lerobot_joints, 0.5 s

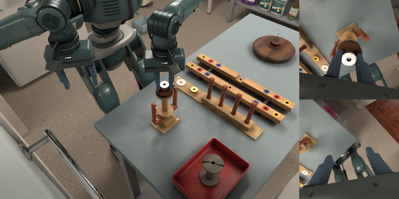R joints 113 80 -88 127 -72 107 -95, 317 -325 268, 0 1 -100, -58 -81 -1, 68. L joints 99 -9 -91 66 -81 91 -147, 447 -126 200, 0 -1 -100, -67 -74 0, 27. Torso joints 399. Base. Camera 820 -498 736, -51 42 -75, 69 72 -6
{"right_j1.pos": 112.5, "right_j2.pos": 80.1, "right_j3.pos": -87.8, "right_j4.pos": 126.8, "right_j5.pos": -71.6, "right_j6.pos": 106.6, "right_j7.pos": -94.9, "right_grip.pos": 62, "left_j1.pos": 98.5, "left_j2.pos": -9.3, "left_j3.pos": -91.0, "left_j4.pos": 65.6, "left_j5.pos": -81.2, "left_j6.pos": 91.0, "left_j7.pos": -147.2, "left_grip.pos": 25, "t1.pos": 399.0, "forward.pos": 0.0, "left.pos": 0.0, "turn_left.pos": 0.0}

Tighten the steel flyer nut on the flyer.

{"right_j1.pos": 112.5, "right_j2.pos": 80.1, "right_j3.pos": -87.8, "right_j4.pos": 126.8, "right_j5.pos": -71.6, "right_j6.pos": 106.6, "right_j7.pos": -94.9, "right_grip.pos": 62, "left_j1.pos": 100.2, "left_j2.pos": -9.0, "left_j3.pos": -93.3, "left_j4.pos": 66.1, "left_j5.pos": -78.9, "left_j6.pos": 89.6, "left_j7.pos": -84.2, "left_grip.pos": 36, "t1.pos": 399.0, "forward.pos": 0.0, "left.pos": -0.1, "turn_left.pos": 0.0}
